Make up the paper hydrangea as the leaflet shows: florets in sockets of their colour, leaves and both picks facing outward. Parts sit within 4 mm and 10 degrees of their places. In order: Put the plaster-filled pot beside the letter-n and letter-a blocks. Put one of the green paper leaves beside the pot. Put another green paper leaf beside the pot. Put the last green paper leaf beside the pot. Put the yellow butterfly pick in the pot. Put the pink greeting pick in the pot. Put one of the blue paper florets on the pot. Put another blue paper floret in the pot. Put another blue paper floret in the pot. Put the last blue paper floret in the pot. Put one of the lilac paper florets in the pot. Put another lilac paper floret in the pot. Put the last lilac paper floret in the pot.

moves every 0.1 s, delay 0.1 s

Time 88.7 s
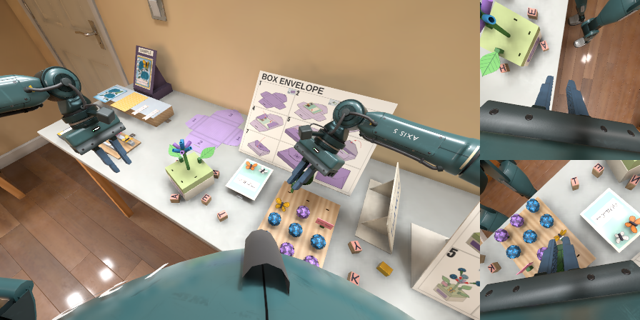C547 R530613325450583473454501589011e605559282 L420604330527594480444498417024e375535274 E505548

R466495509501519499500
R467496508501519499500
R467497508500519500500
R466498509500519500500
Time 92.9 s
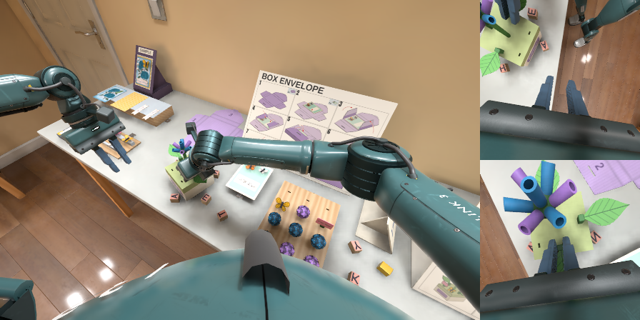C547 R460622343463585539574501568011e552565299 L420604330527594480444498417024e375534274 E505548

hold
hold
hold
R502494498
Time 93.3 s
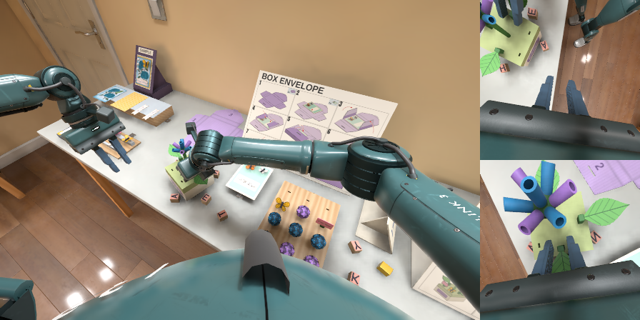C547 R460622343463585539574501568024e552565299 L420604330527594480444498417024e375534274 E505548

R506483494
R513475489
R522473486501498500500
R531480484501496501508
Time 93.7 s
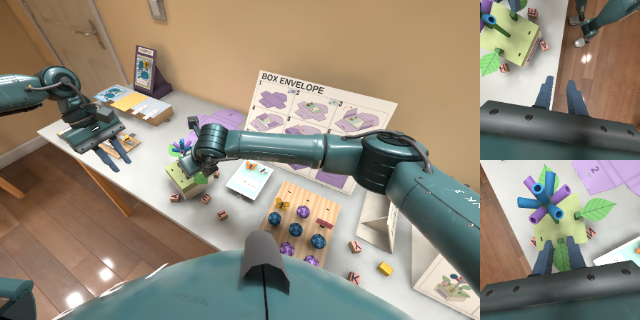C547 R464614340463584539573501568024e556562300 L420604330527594480444498417024e375534274 E505548

R539492484501494502500
R545503484502492503500e554499488
R547508484502491503500
R547509484502492502500
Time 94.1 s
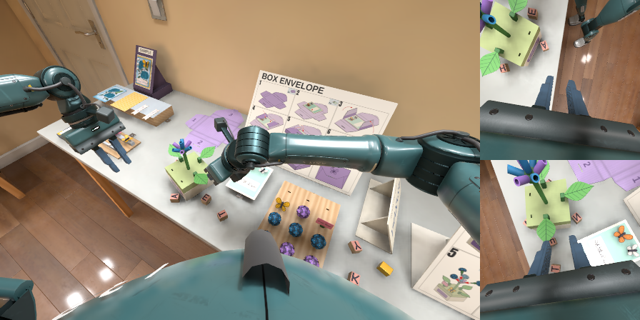C548 R482611333456582538567501575032e576560298 L420604330527594480444498417024e375534274 E505548

R546510484501493502500
R547510484501493502500
R547510484501494502500e545494469
R547510484501495502500e542491467
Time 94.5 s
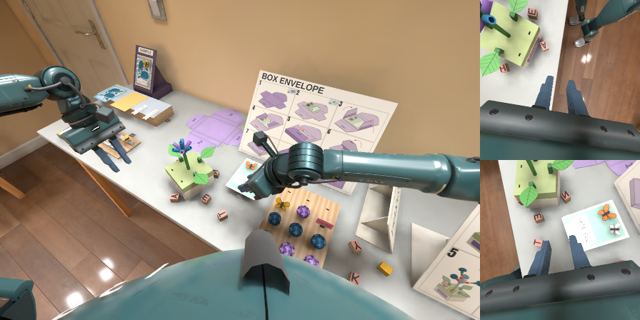C548 R502615326450579535558501581032e598561287 L420604330527594480444498417024e375534274 E505548

R546509486501496502500e538490465
R546509485501496501500
R547509485501496501500
R540508487501497501500
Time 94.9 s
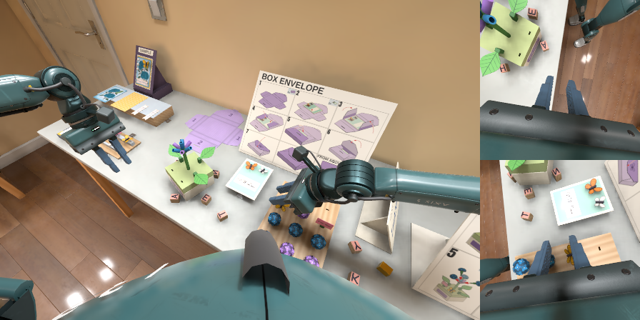C547 R523619320446577533553500585032e616557272 L420604330527594480444498417024e375534274 E505548

R529506491
R517504494500499500500
R507502498
hold
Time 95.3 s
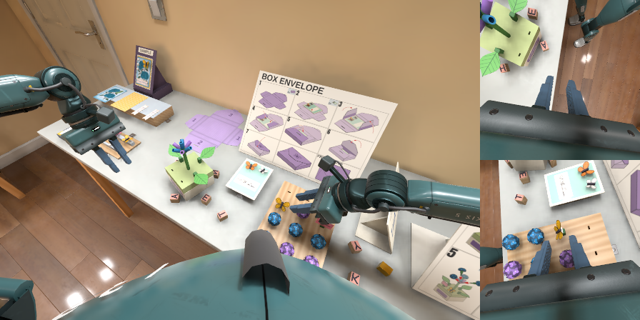C547 R534622317445577533551500586032e624554260 L420604330527594480444498417024e375534274 E505548

hold
hold
R495506503500499500497
R490513506
R488515507500499500500
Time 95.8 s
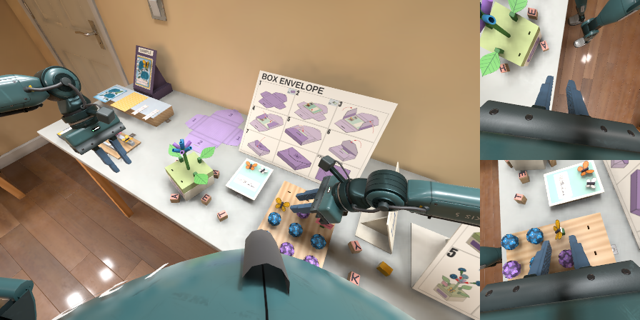C547 R533623317444577532550500586029e623554261 L420604330526594480444498417024e375535274 E505548

R489514507e491507513
R491513506e491506512
R492512505
R492511504
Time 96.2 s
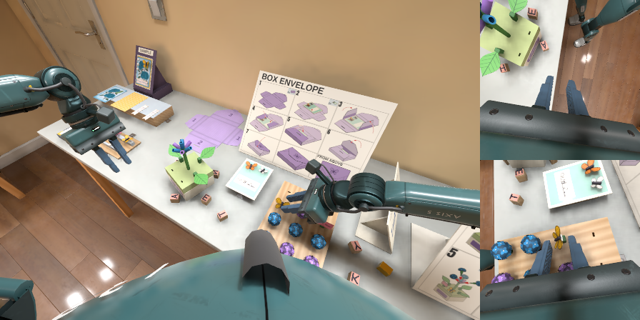C547 R528629320444576532549500587029e619558267 L420604330526594480444498417024e375535274 E505548

R493509504
hold
R499502500
hold
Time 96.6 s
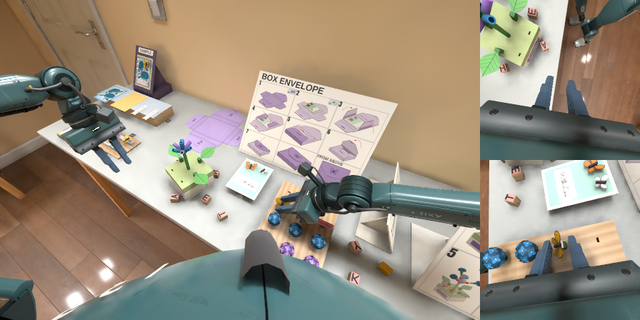C548 R526633322444576532549500587029e616561269 L420604330526594480444498417024e375534274 E505548

R500500500500500500497
hold
hold
R500500500500500500497
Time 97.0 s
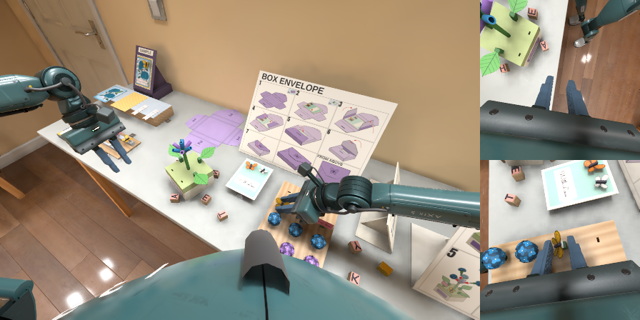C547 R526633322444576532549500587026e616561269 L420604330527594480444498417024e375534274 E505548

hold
R500500500500500500497
hold
R500500500500500500497
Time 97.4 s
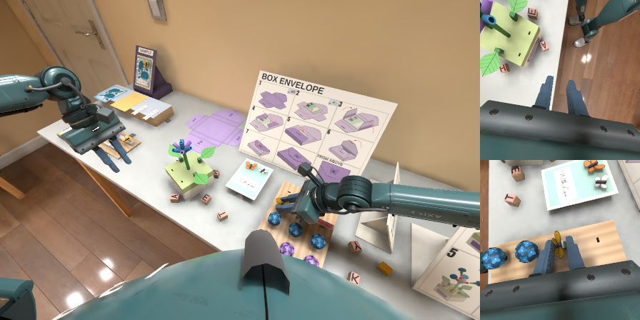C547 R526633322444576532549500587022e616561269 L420604330527594480444498417024e375534274 E505548

hold
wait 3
R500490500
R500479500
R500473500
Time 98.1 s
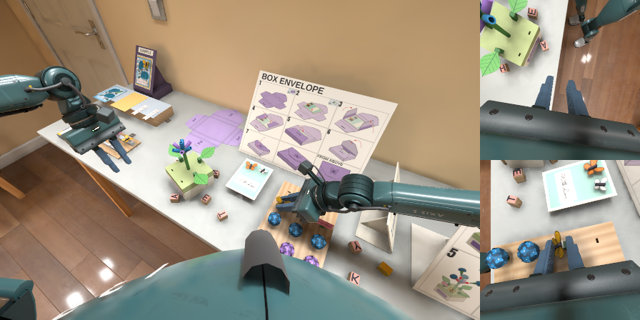C548 R526630322444576532549500587021e616560269 L420604330527594480444498417024e375535274 E505548

R497473500
R484476497500501500500
R470479494500502500500e489500516
R459483492500503500500
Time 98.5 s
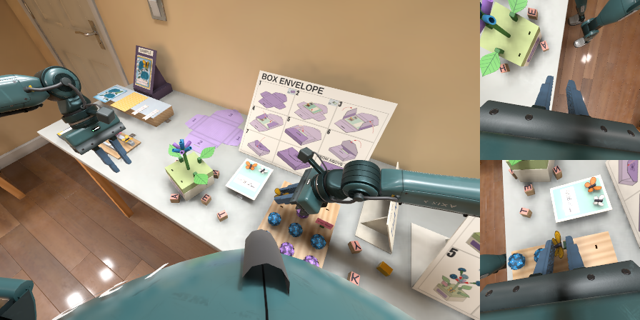C547 R521619321444576533550500586021e617556269 L420604330526594480444498417024e375534274 E505548

R454487491500503500500
R452489491500503500500
R452489493500504500500e463513529
R452490496500504500500e458511529
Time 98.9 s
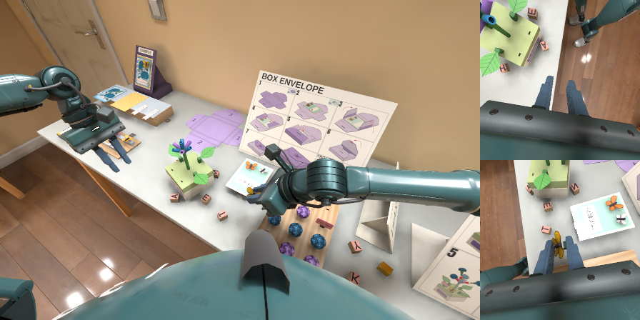C547 R501613317446577535554500584021e606561280 L420604330526594480444498417024e375534274 E505548

R451491501501505500500e453510528
R451493506500506500500
R452494511500506500500
R454496515500506500500
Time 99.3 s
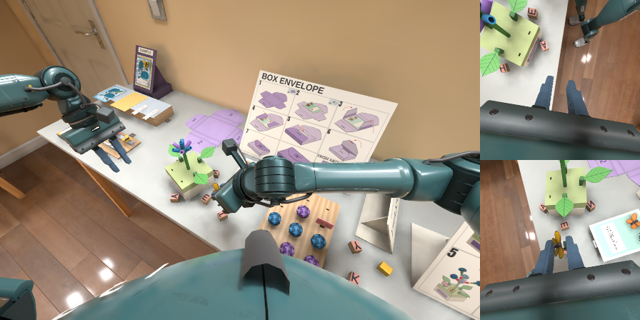C547 R480609318449577539561500579021e586566292 L420604330526594480444498417024e375534274 E505548

R454497519501507500500
R455498522501508500500e449500510
R457500524500507500500e451497507
R461503527500507500500
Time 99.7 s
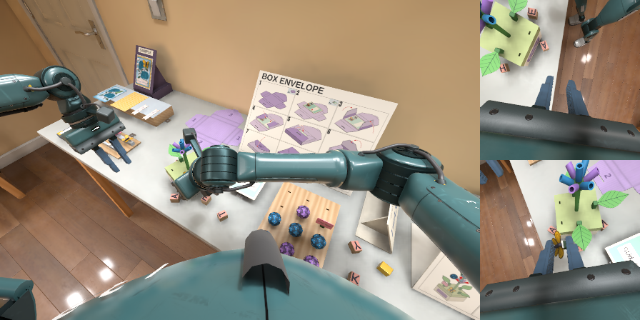C547 R460608326454577544569500572021e564567298 L420604330526594480444498417024e375534274 E505548

R467508527500507501500
R483513521500505501500
R498514514
R504509508501500500500
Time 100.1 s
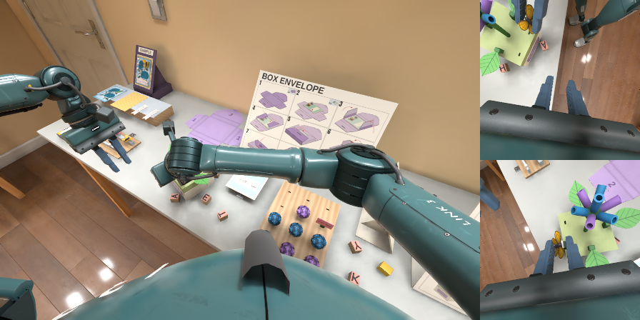C547 R449612335457577547575501566021e547568298 L420604330527594480444498417024e375534274 E505548

R503504503
hold
hold
R501503501500501500500
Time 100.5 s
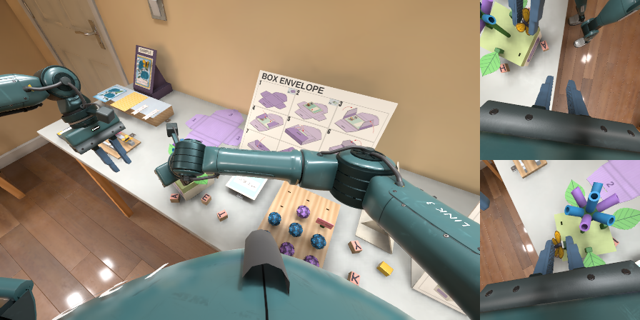C547 R450614336457577548575500566021e547569297 L420604330527594480444498417024e375534274 E505548

R501505501499501499500
R500505500
R500504500
R500503500
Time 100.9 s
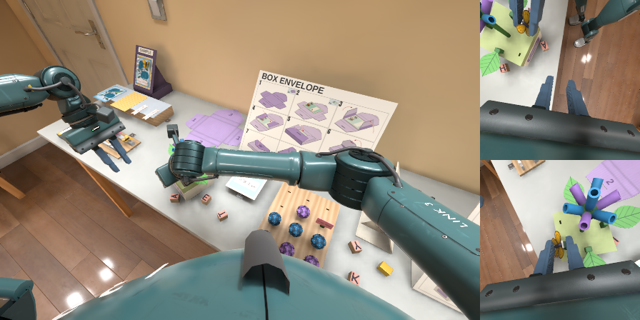C547 R450615337458577548576500566021e547569297 L420604330527594480444498417024e375534274 E505548

hold
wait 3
R499501499
R499503499
R500506500500501500500
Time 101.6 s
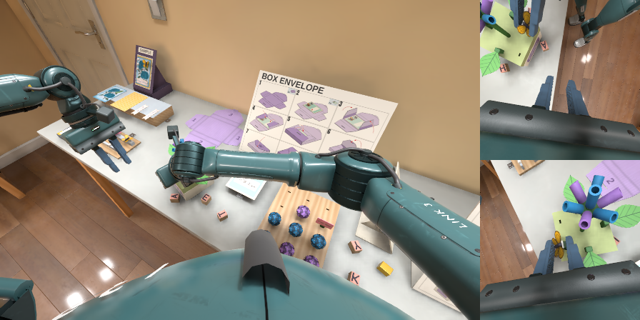C547 R450616337458577548576500566021e547569297 L420604330527594480444498417024e375534274 E505548

R500509500
R500512500
R500512500
R500510500
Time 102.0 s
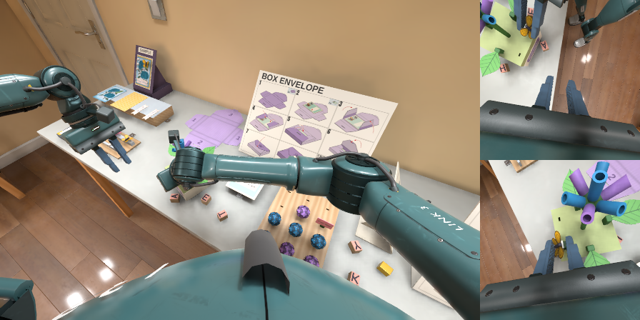C547 R450620337459577548576500565021e546571296 L420604330526594480444498417024e375534274 E505548

hold
hold
hold
R500501500500500500511
hold
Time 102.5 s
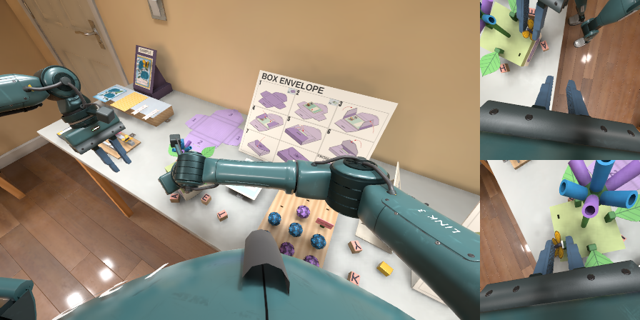C547 R450622337459577548576500565021e546572295 L420604330527594480444498417024e375534274 E505548

R500500500
hold
R502493498
R505481495
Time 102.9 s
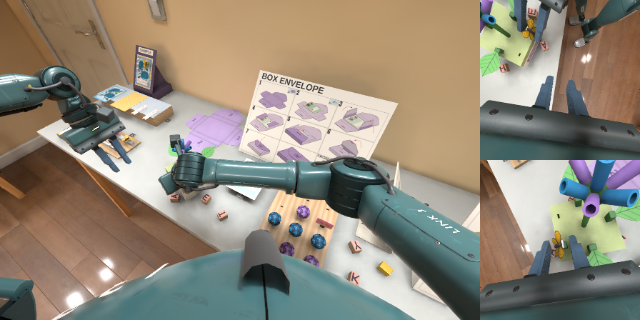C547 R450623337459577548576500565032e546573295 L420604330527594480444498417024e375534274 E505548

R511471495500501500500
R520467498500503500500
R531470505500505500500
R540477514500508500500
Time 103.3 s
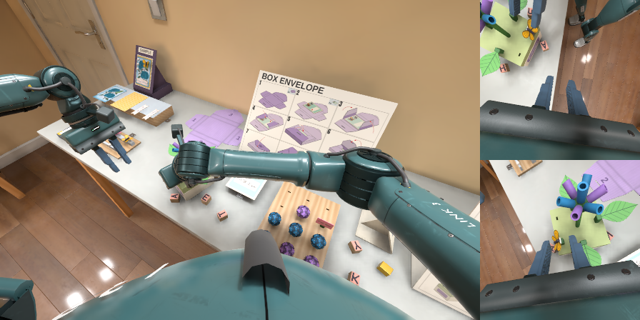C547 R455612335460577549577500563032e552568298 L420604330527594480444498417024e375534274 E505548

R546485519499510500500e534489502 L508501499
R548489521499510500500 L522503497499500498500
R549489522500510500500 L536504494498500497500
R548490522500511500500 L546505493498499497500
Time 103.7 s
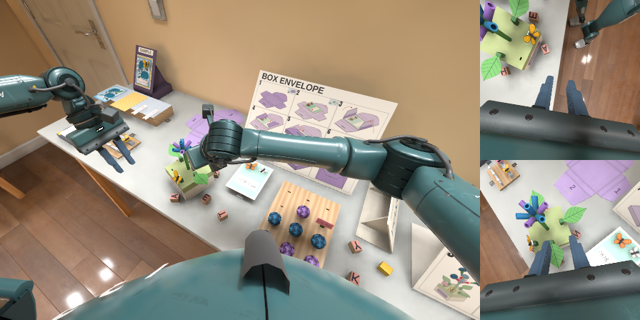C547 R474604342466577554585501553032e566564299 L425604329528594479444498417024e376535275 E505548

R548490522500511500500 L552506492498499496500
R548490522500510500500 L554506492498499496500e516501521
R549489522500510500500 L554506492498499496500e519501523
R549489522500511500500 L554506492497499496500e520501522
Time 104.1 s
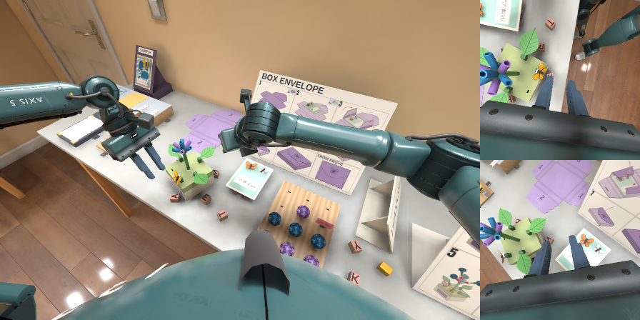C548 R494599352475577558592501539032e580562296 L446607326533592477445499417024e381536283 E505548

R548490522500511499500 L553507492497499495500e522503522
R548490522500511499500 L552506493498499496500
R549489522500511500500 L552505493498499496500
R549490521500510500500 L554506492498499496500
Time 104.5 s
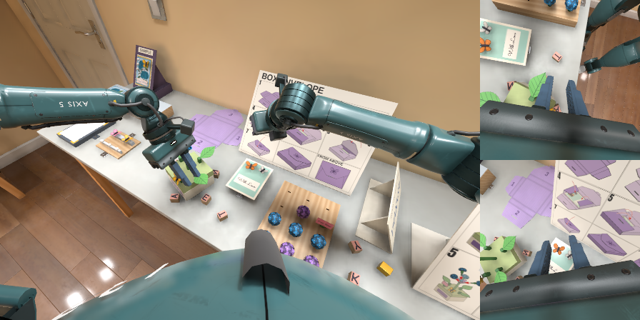C548 R516594362485577562597501523032e590558293 L469610323538589474446499416024e391537294 E505548

R548490521500510500500 L553506492498499495500
R548490521500510500500 L552506492498499495500
R542491518500509500500e512490494 L553506493498499496500e535507518
R531493513500507500500 L553506493498499496500e536507516
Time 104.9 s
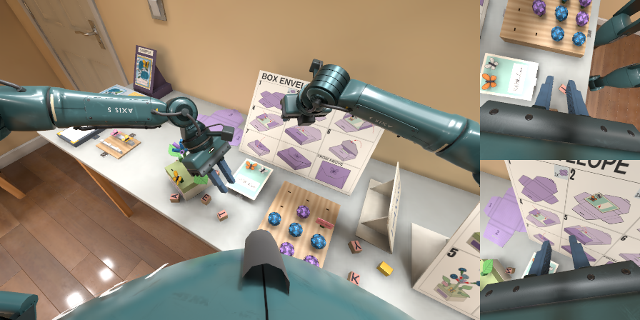C547 R537590371494578563600501508032e598555289 L492612319544585471447499415024e404541303 E505548

R518496508500504500500 L553506492498499496500e538508514
R507498503 L552506492498498496500
R501499501501501499500 L552505493498498496500
R500500500 L553506492498499495500
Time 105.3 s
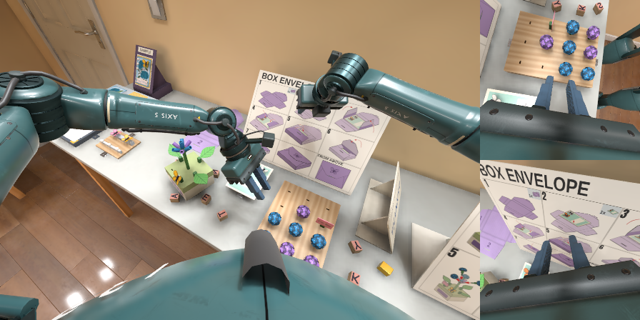C548 R546588375498578563600501502032e600553288 L516615316549582470448499414024e421544309 E505548

R500500500500500500500 L552508492498499495500
R500500500 L550513491498499496500
L541515491
L527516492
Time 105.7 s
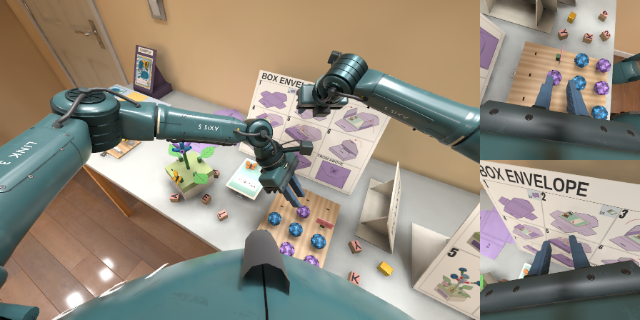C547 R546588375499577563600501501032e600553288 L538619313554577467449499414024e439552311 E505548

L514512495
L505506498
hold
hold
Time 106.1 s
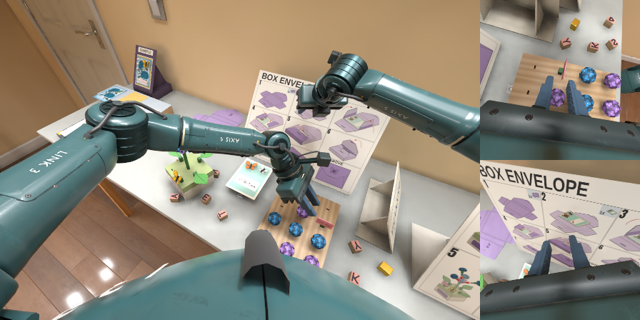C547 R546588375499577563600501501032e600553288 L546624310555577468449500414024e447556310 E505548

hold
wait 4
L505507496500500500497
L510514492500501500500
L511517491500501500497
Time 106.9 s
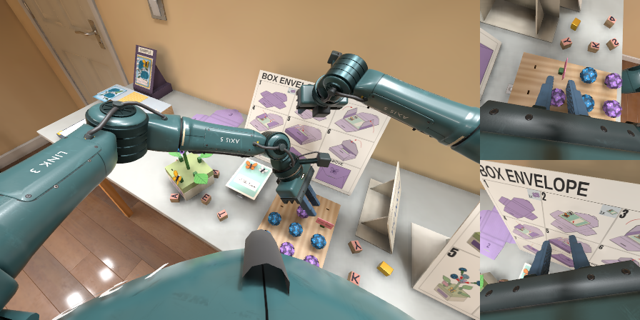C547 R546588375499577563600501501032e600553288 L547625310555577468449500414021e448556310 E505548

L510515493
L510514494
L509513495
L508512495
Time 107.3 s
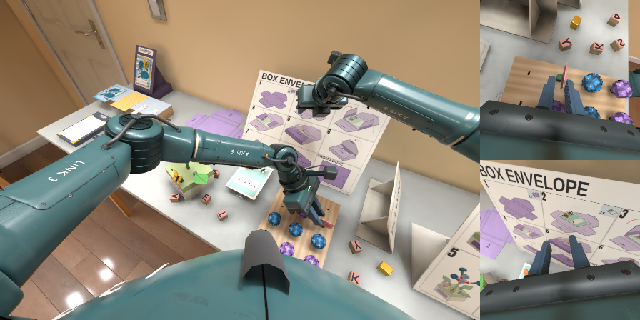C547 R546588375499577563600501501032e600553288 L552631306555577467449500414018e453561308 E505548

L507510496
L504505498
hold
L500500499
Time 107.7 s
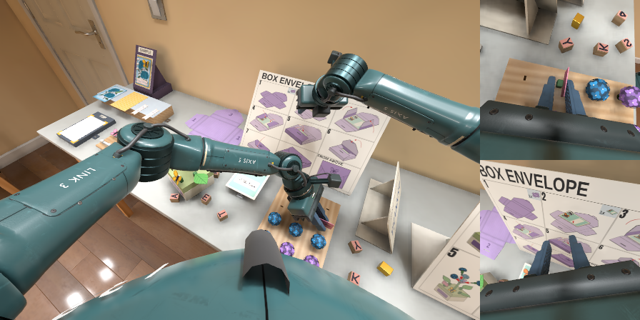C547 R546588375499577563600501501032e600553288 L554635305555577467449500414018e456564307 E505548

L500500500500500500497
L500500500
L500500500500500500497
hold
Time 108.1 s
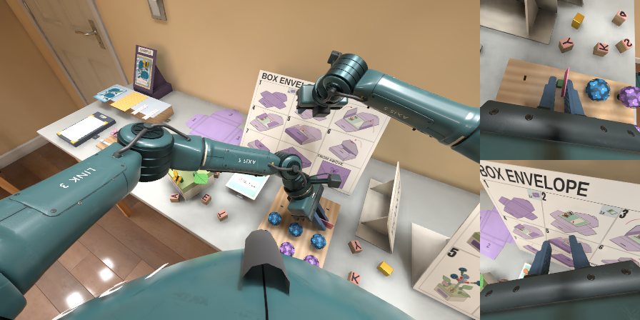C547 R546588375499577563600501501032e600553288 L555635305555577467449500414015e456564307 E505548

L500500500500500500497
hold
hold
hold
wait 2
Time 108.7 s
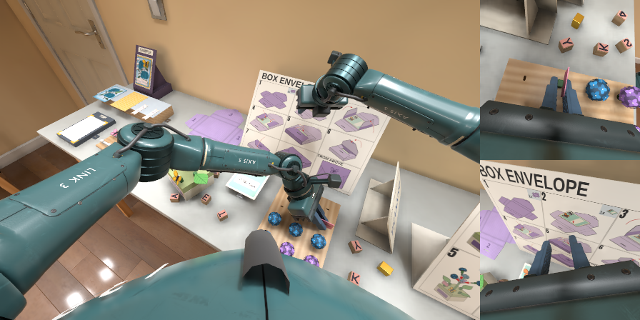C547 R546588375499577563600501501032e600553288 L555635305555577467449500414011e456564307 E505548

L500489500
L500478500
L500473500e495479506
L496473500e494479507
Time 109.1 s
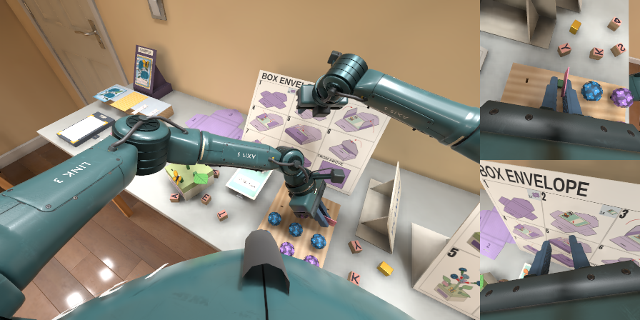C547 R546588375499577563600501501032e600553288 L555629305555577467449500414011e455561308 E505548

L482475500500502500500e479483507
L467479501500504500500e466485507
L456483502500505500500e458488505
L451487502499505500500e454490502
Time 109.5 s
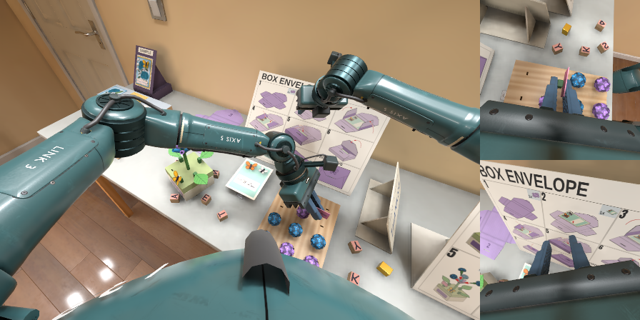C547 R546588376499577563600501501032e600553288 L545620305554577466446501416011e447553311 E505548

L450489502499506500500e455490499
L449489502500506500500
L449489502500506500500
L449489504499505500500
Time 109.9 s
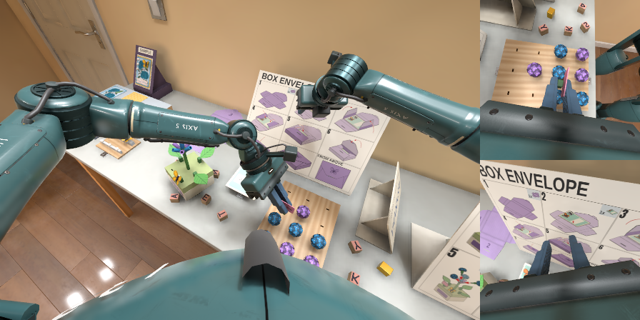C548 R546588375499577563600501501032e600553288 L523614306551577462440501420011e427548310 E505548

L449490506499505500500
L449491508500505500500
L449491510500505500500
L450491513500504500500e468492484
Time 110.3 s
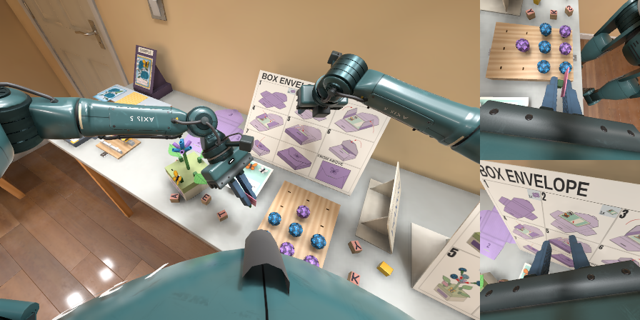C547 R546588375499577563600501501032e600553288 L501610309549577458434501425011e409546305 E505548

L451493515500504501500
L451494517500504501500
L452495520500504500500
L453496522500503500500
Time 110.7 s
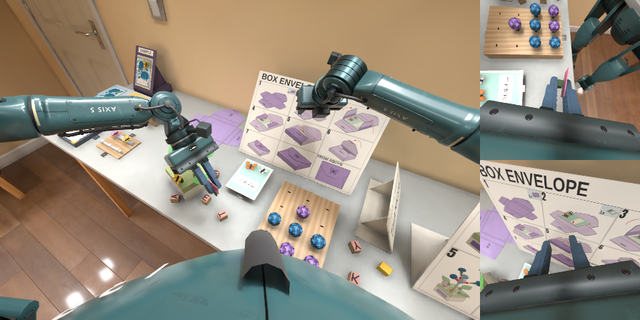C547 R546588375499577563600501501032e600553288 L479607315546577456430501428011e396544297 E505548

L454496523500502500500
L455496524499502500500e493495495
L455497525499503501500
L455497526500503501500
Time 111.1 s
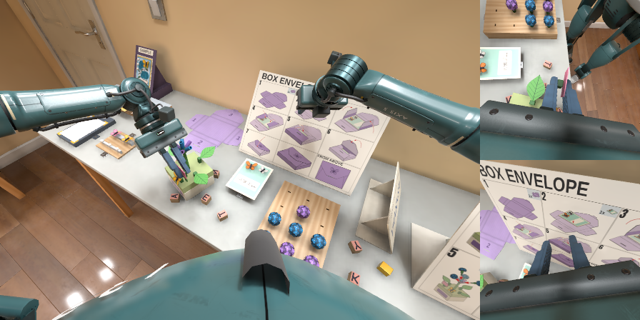C547 R546588375499577563600501501032e600553288 L459604325545576453428500431011e390543293 E505548

L457500527
L461506529501502500500
L476519532
L491529532500501501500
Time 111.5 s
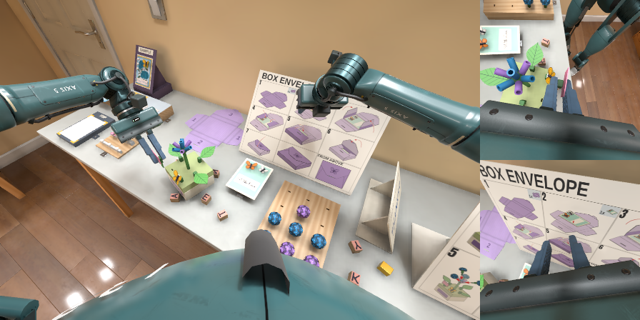C547 R546588376499577563600501501032e600553288 L442605337544576452426501433011e392543294 E505548

L502528524500501501500
L507521514
L506512506
L503505502
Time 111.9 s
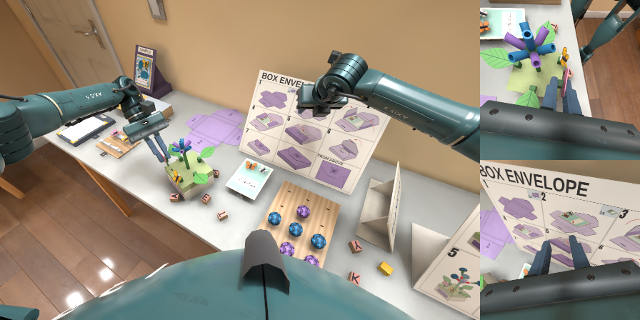C548 R546588375499577563600501501032e600553288 L442615346543576451425500434011e404550302 E505548

hold
hold
hold
hold
L501504501499500501500
